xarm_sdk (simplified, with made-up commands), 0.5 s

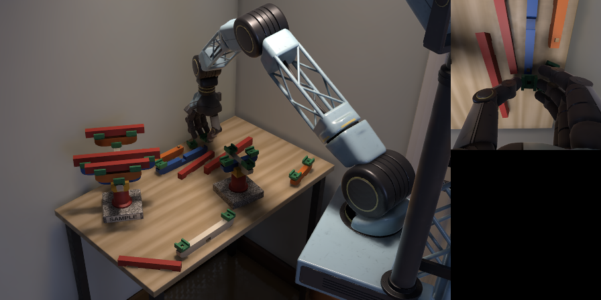R 750 -400 82, 0 0 -100, 93 -36 0, 27, tips 0 -19 177, 30 32 178, 0 31 179, -30 31 178. Camera -102 1186 1226, 36 -74 -56, -89 -45 1
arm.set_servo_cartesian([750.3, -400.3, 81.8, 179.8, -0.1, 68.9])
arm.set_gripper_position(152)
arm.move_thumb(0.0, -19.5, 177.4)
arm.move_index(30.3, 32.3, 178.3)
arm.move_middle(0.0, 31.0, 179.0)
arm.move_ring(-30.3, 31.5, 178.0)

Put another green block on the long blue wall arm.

arm.set_servo_cartesian([755.7, -384.3, 70.2, 180.6, 0.9, 69.4])
arm.set_gripper_position(67)
arm.move_thumb(0.0, -7.7, 173.6)
arm.move_index(30.3, 31.7, 177.5)
arm.move_middle(0.0, 13.4, 174.2)
